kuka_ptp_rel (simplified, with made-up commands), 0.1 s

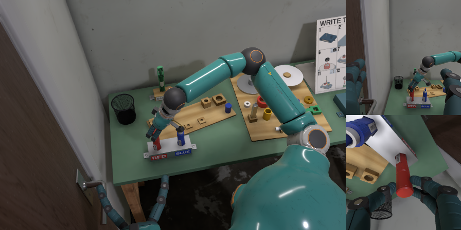R joints 141 48 -92 96 100 -71 -24, 545 13 150, 37 13 -92, -22 98 5, 21, tips 0 -19 145, 12 19 147, -12 19 146. L joints -15 75 99 134 -55 41 -86, 317 295 428, 77 -63 11, -63 -78 -3, 126, tips 0 75 145, 12 -74 147, -12 -74 147. Torso joints 403. Base. Camera 11 456 1068, 45 -46 -77, -76 -65 -6

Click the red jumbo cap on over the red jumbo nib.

R: PTP_REL {A1 0.19, A2 -0.01, A3 0.32, A4 -0.44, A5 0.45, A6 -0.52, A7 -0.70}
R: GRIP(24.7)
R: SET_thumb({thumb_x 0.0, thumb_y -2.1, thumb_z 0.0})
R: SET_index({index_x 0.0, index_y 2.0, index_z 0.2})
R: SET_middle({middle_x 0.0, middle_y 2.1, middle_z 0.2})
